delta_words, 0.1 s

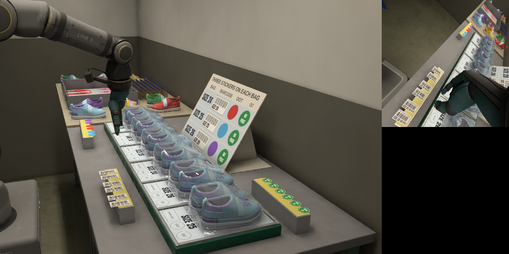R -196 324 986, 10 89 -45, -19 46 87, 10, tips 13 23 104, 13 54 105, 5 36 62. Base. Camera 505, 0 30 95, 100 -1 0

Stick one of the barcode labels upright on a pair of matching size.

R left 21 down 28 away 10 tipnear 7 ccw 22 tipright 3 close 7t500507498i501494498m500500499 B500500500
